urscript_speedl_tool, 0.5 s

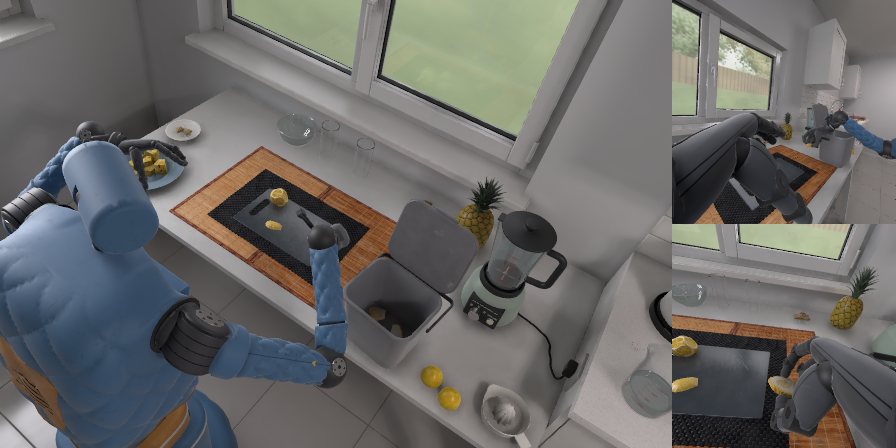R 76 1105 950, -32 90 31, 79 7 61, 13, tips 17 25 108, 26 65 109, 6 44 68, -13 41 61. L -373 975 1050, 61 57 -55, -79 43 -43, 96, tips 17 13 122, 29 -106 123, 6 -107 125, -18 -107 121. Camera 1241, 8 73 68, 99 -10 0

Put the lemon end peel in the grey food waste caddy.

speedl(in_tool([-0.092, 0.006, -0.215, 0.12, 0.15, 0.11]), a=5) # right
rq_move(225) # right
set_thumb([0.000, 0.000, 0.000]) # right
set_index([0.000, 0.000, 0.000]) # right
set_middle([0.000, 0.000, 0.000]) # right
set_ring([0.000, 0.000, 0.000]) # right
speedl(in_tool([0.000, 0.000, 0.001, 0.00, 0.00, 0.00]), a=5) # left
rq_move(0) # left
set_thumb([0.000, 0.000, 0.000]) # left
set_index([0.000, 0.000, 0.000]) # left
set_middle([0.000, 0.000, 0.000]) # left
set_ring([0.000, 0.000, 0.000]) # left
